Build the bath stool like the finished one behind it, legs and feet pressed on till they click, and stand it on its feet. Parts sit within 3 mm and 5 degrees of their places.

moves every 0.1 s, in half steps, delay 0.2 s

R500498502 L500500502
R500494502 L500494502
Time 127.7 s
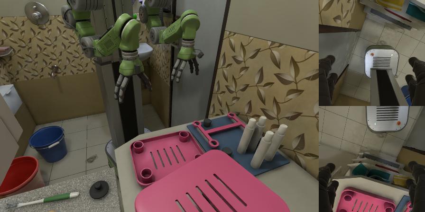C533 R475586408500600500577500564126t518426647i518574647m482574647r482426647e423549458 L536586454500600500423500436126t518574647i518426647m482426647r482574647e503548518

R500482500e500484500 L500482502e500482500
R498466502e500468500 L498466500e500468500
R498452502e500454500 L498450500e500458498
R500450502e500450500 L498448502e500454498
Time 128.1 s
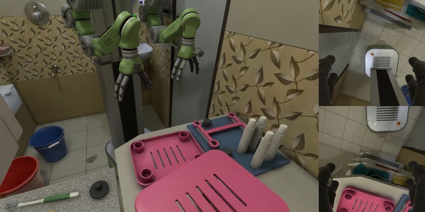C533 R475583407500600500577500564126t518426647i518574647m482574647r482426647e424548458 L537583454500600500423500436126t518574647i518426647m482426647r482574647e503547518

R500450502e500450500 L500450502e500454500
R500454502e500454500 L500454502e500454500
R500454502e500456500 L500454502e500454500
R498456500e500458500 L500458502e500456500
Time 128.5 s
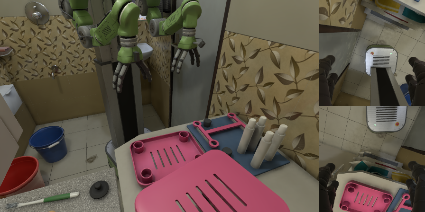C533 R475573408500600500577500564126t518426647i518574647m482574647r482426647e424538458 L536573454500600500423500436126t518574647i518426647m482426647r482574647e503537518

R498464500e500464500 L500466500e500460502
Re500478502 L498480502e500476502
R500494502 L498494502e500490502
hold
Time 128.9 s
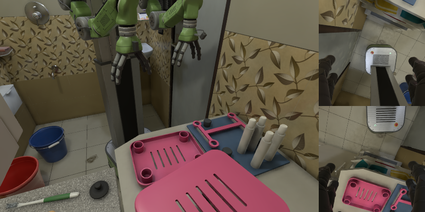C533 R475565407500600500577500564126t518426647i518574647m482574647r482426647e424529458 L537565454500600500423500436126t518574647i518426647m482426647r482574647e503528518

hold
hold
B501500498
B504500490
B510499477
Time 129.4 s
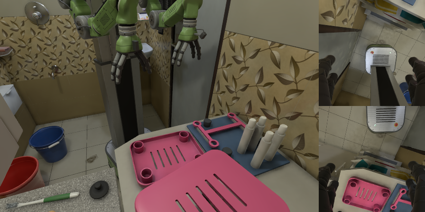C533 R475565408500600500577500564126t518426647i518574647m482574647r482426647e423528458 L536565454500600500423500436126t518574647i518426647m482426647r482574647e503527518

B516498462
B521497448
B525496438
B529495431
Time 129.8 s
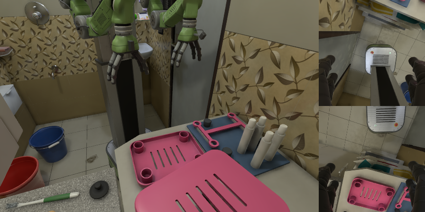C533 R471564404500600500580500559126t518426647i518574647m482574647r482426647e423528457 L535564447500600500419500441126t518574647i518426647m482426647r482574647e506527512

B531495426
B531495424
B530495427
B528496432
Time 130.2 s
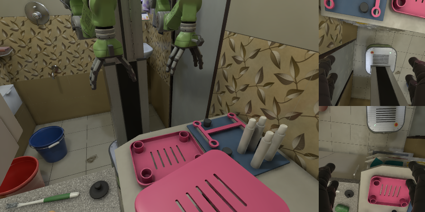C533 R457565391500600500591500542126t518426647i518574647m482574647r482426647e420528453 L529565420500600500409500458126t518574647i518426647m482426647r482574647e512527491

B524497441
B519497452
B514498466
B508499481
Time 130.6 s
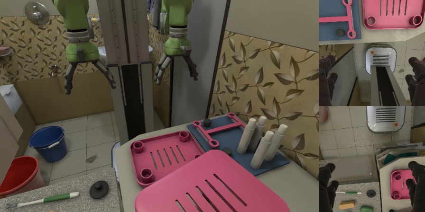C533 R441565381500600500597500523126t518426647i518574647m482574647r482426647e417528450 L517565396500600500403500477126t518574647i518426647m482426647r482574647e515527469

hold
hold
hold
hold
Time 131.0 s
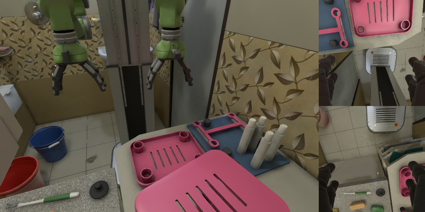C533 R435565379500600500599500517126t518426647i518574647m482574647r482426647e416528450 L511565388500600500401500483126t518574647i518426647m482426647r482574647e514527462

L500500498
hold
hold
hold
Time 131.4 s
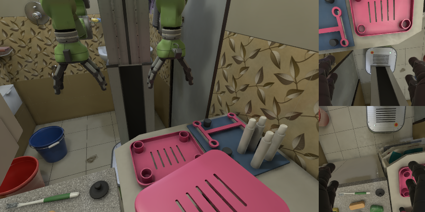C533 R435564380500600500599500517126t518426647i518574647m482574647r482426647e416528449 L512565389500600500401500483126t518574647i518426647m482426647r482574647e515527462

hold
R489498506t500502500i500498500m500498500r500502500 L508500500500482500500t500498500i500502500m500502500r500498500
R478500508t500508500i500492500m500492500r500508500e499496506 L518502494500464500500t500492500i500508500m500508500r500492500e501516488
R472500508t500512500i500488500m500488500r500512500 L522502490500452500500t500488500i500512500m500512500r500488500
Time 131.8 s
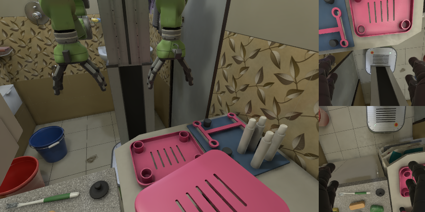C533 R435565379500600500599500517126t518426647i518574647m482574647r482426647e416528449 L511565389500600500401500483126t518574647i518426647m482426647r482574647e515527462

R472500508t500511500i500489500m500489500r500511500 L525502487500446500500t500489500i500511500m500511500r500489500
R474500507t500508499i500489499m500489499r500511499 L529502488500442500500t500492500i500511500m500511500r500489500
R480500508t500505500i500489500m500489500r500511500 L532502486500438500500t500494500i500511500m500511500r500489500
R489498506t500505500i500489500m500489500r500511500 L532502486498436500500t500495500i500511500m500511500r500489500
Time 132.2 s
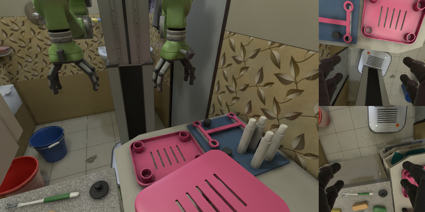C533 R430564381500600500599500517108t518438647i518562647m482562647r482438647e416527452 L516565387500600500412500453108t518562647i518438647m482438647r482562647e515529459

Rt500506500i500488500m500488500r500512500 L532502486498436500500t500495500i500511500m500511500r500489500
Rt500508500i500489500m500489500r500511500 L533504487500436498500t500493500i500511500m500511500r500489500
R500500502t500508500i500488500m500488500r500511500 L534504485500434500500t500492500i500511500m500511500r500489500
Rt500509500i500488500m500488500r500512500 L534502485500434500500t500491500i500511500m500512500r500488500
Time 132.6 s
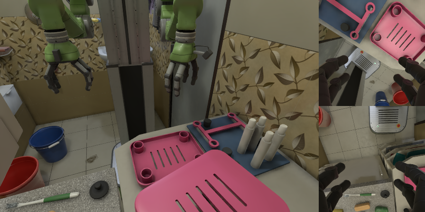C533 R427565382500600500599500517087t518446647i518548647m482548647r482452647e416527453 L523566384499600500442499418088t518555647i518451647m482451647r482549647e515532455

Rt500509500i500488500m500488500r500512500 L534500485500434500500t500491500i500511500m500511500r500489500
Rt500509500i500495500m500495500r500506500 L534502485500436498500t500491500i500505500m500505500r500495500e508494483
R500500502t500510500i500495500m500495500r500505500 L534502485498436498500t500491500i500505500m500504500r500496500e508494483
Rt500512500i500496500m500496500r500504500 L532502486498434500500t500497500i500502500e508498483
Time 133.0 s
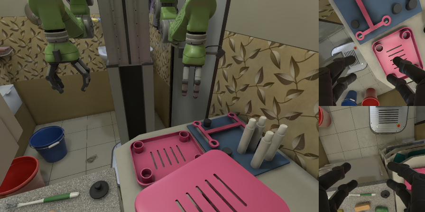C533 R427565382500600500599500517061t518457647i518534647m482534647r482466647e416527453 L530567380499600500487500401064t518544647i518464647m482465647r482535647e517532451

Rt500504499i500491498m500491498r500509498 L533502487500434500500t500490498i500519496m500519496r500481496e510500482
Rt500517496i500472491m500472491r500528491 L534502485500434500500t500497500i500501500m500501500r500499500e510496480
Rt500503500i500501500m500501500r500499500 L534502485498436500500t500495499i500503499m500503499r500497499e510496480
Ri500508502m500508502r500492502 L534502485498436498500t500499500i500492501m500492501r500508501e510498482
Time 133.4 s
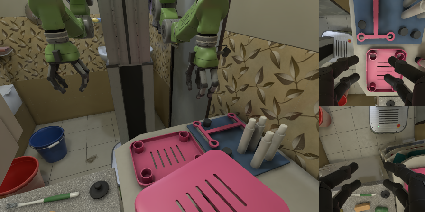C533 R427565382500600500599500517043t518469647i518528646m482528646r482472646e416527453 L537568377499600500534500406047t518535647i518472646m482472646r482528646e518531447

L534500485500434498500t500499500e512496480
L534500485500434500500e513496478
L533500487498436500500e514496481
L533500487498436500500e514494481
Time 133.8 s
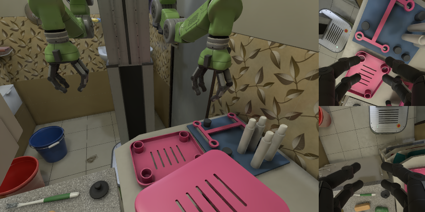C533 R427565382500600500599500517037t518472646i518526646m482526646r482474646e416527454 L544568373500600500573500432044t518531646i518471646m482471646r482529646e521530442

L536500485500434500500e515492479
L536502485500434500500e515492477
L536502485500434500500e517498477
L534500485498434500500
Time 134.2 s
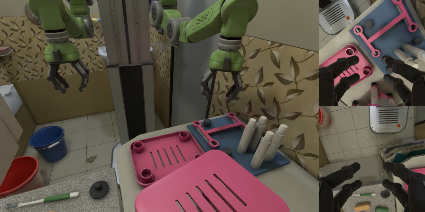C533 R427565382500600500599500517039t518472647i518527646m482527646r482473646e416527454 L552569370500600500596500473046t518531646i518469646m482469646r482531646e524529438

L534500485498434498500
L534500485500434498500e517498477
L534502485500434500500e519496477
L534504485498434500500
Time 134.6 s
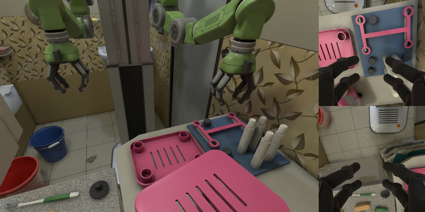C533 R427565381500600500599500517039t518472647i518527646m482527646r482473646e416527454 L559569366500600500598500520046t518531646i518469646m482469646r482531646e528529433

L534506485498436500500
L532506486500436500500
L529508488500438500500
L522510490498444500500
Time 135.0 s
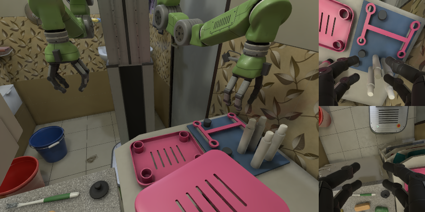C533 R427565381500600500599500517039t518472647i518527646m482527646r482473646e416527454 L567570362500600500578500563046t518531646i518469646m482469646r482531646e532530428

L520512492498450500500
L513514495500458498500
L509512498500470498500
L502508500500484500500
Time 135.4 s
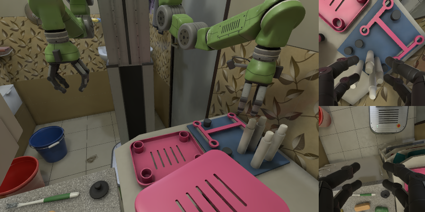C533 R427565381500600500599500517039t518472647i518527646m482527646r482473646e416527454 L572573360500600500545500589046t518531646i518469646m482469646r482531646e536532424

L500502502498494500500
hold
hold
hold
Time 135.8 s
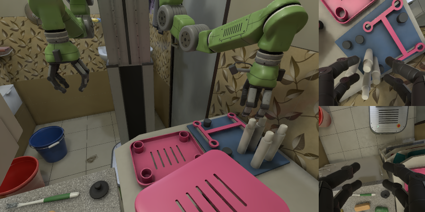C533 R427565381500600500599500517039t518472647i518527646m482527646r482473646e416527454 L574575359500600500532500595046t518531646i518469646m482469646r482531646e537534423

hold
hold
R497498503 L498496502
hold
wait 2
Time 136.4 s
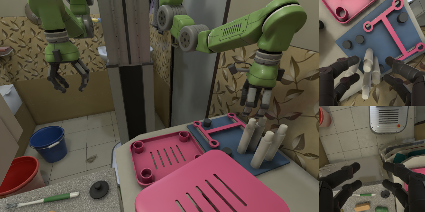C533 R427565382500600500599500517039t518472647i518527646m482527646r482473646e416527454 L574575359500600500532500595046t518531646i518469646m482469646r482531646e536534423

L497506495
L494516489
L494520489
L497518493500500500500
L498520500
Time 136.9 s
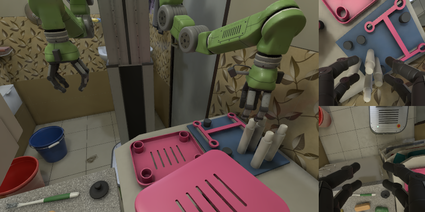C533 R427565382500600500599500517039t518472647i518527646m482527646r482473646e416527454 L573577358500600500532500595046t518531646i518469646m482469646r482531646e536535423

L498526502
Re502522492 L497540503e500508502
L500552502
L499566504
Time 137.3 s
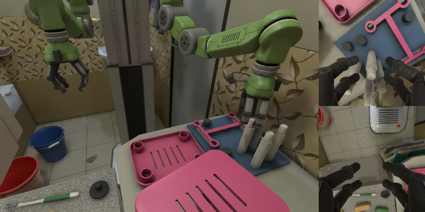C533 R427565382500600500599500517039t518472647i518527646m482527646r482473646e416527454 L573582357500600500532500595046t518531646i518469646m482469646r482531646e536537422

L500568502
L498564502
L498552502
L500538502
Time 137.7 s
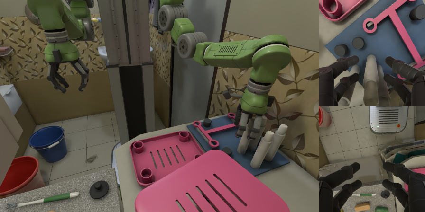C533 R427565382500600500599500517039t518472647i518527646m482527646r482473646e416530453 L573596357500600500532500595046t518531646i518469646m482469646r482531646e535541424

L499524504
L500510502
hold
hold
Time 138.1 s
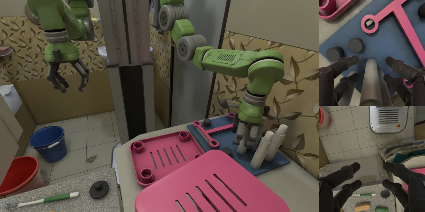C533 R427565382500600500599500517039t518472647i518527646m482527646r482473646e416530453 L573604357500600500532500595046t518531646i518469646m482469646r482531646e535544424

hold
Lm500513501r500487501
Lm500511502r500489502
Lm500512501r500488501
Lm500514499r500486499
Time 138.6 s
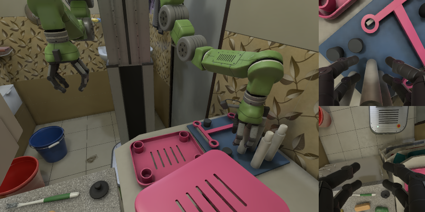C533 R427565382500600500599500517039t518472647i518527646m482527646r482473646e416530453 L573604357500600500532500595046t518531646i518469646m482475647r482525647e535544424

Lm500515498r500485498
Lm500516497r500484497
Lm500517496r500483496
hold
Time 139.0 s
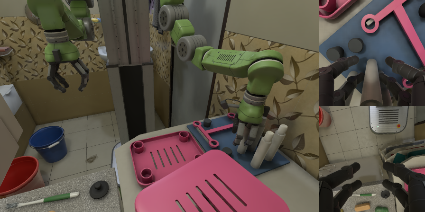C533 R427565382500600500599500517039t518472647i518527646m482527646r482473646e416530453 L573604357500600500532500595046t518531646i518469646m482481650r482520650e535544424

Lm500517495
Lr500483495
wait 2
L477480522502504500500
L455458539502508500500
L435444546500512500500
L422442541500514500500
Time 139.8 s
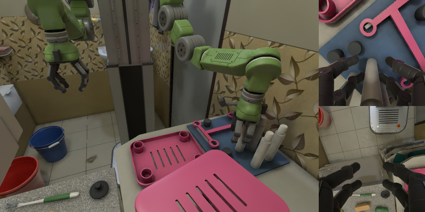C533 R427565382500600500599500517039t518472647i518527646m482527646r482473646e416530453 L570601359500600500533500594046t518531646i518469646m482481650r482519650e534544426

L409444534500516500500
L401450524502516502500
L393460514502518502500
L390466507502520500500
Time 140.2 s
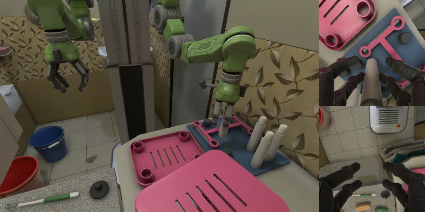C533 R427565382500600500599500517039t518472647i518527646m482527646r482473646e416530453 L553589367501600499543500590046t518531646i518469646m482481650r482519650e526545436

L387472503502522500500
R500500502 L385478500502522502500
L384484496500522502500e475488503
L385490494500522502500e474488497
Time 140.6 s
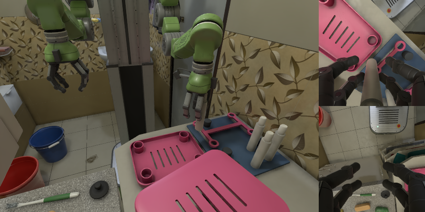C533 R427565382500600500599500517039t518472647i518527646m482527646r482473646e416530453 L531583367501600500555499583046t518531646i518469646m482481650r482519650e519543440

L385498492500522502500
L386506490500520502500
L390514489500520502500
L396520490500518502500
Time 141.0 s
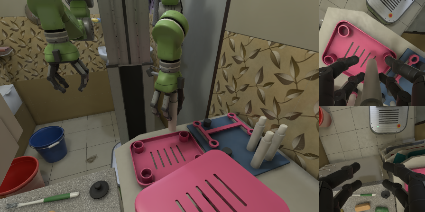C533 R427565382500600500599500517039t518472647i518527646m482527646r482473646e416530453 L507582366501600500568499574046t518531646i518469646m482481650r482519650e513542439

L410528491500516502500
L424532492500514502500
L444536494500512502500
L462534498500508502500
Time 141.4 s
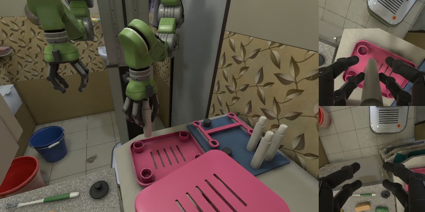C533 R427565382500600500599500517039t518472647i518527646m482527646r482473646e416530453 L486587363501600500576499565046t518531646i518469646m482481650r482519650e507544435

L482522500
L494508501
hold
L502498502
